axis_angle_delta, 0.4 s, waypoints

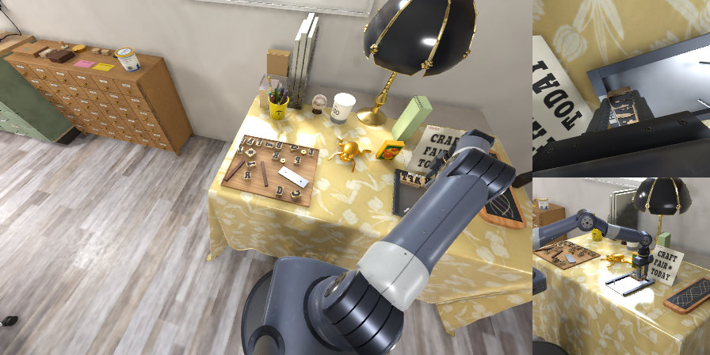R 624 -356 54, 0 0 -100, -99 11 0, 41. Base. Camera 10 171 751, 54 15 -83, 26 -96 0

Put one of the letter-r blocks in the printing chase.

position: 0.2 0.1 -1.5; rotation: -0.39 -0.91 -0.10 0.1; gripper: 3.5
base: 0.0 0.0 0.0
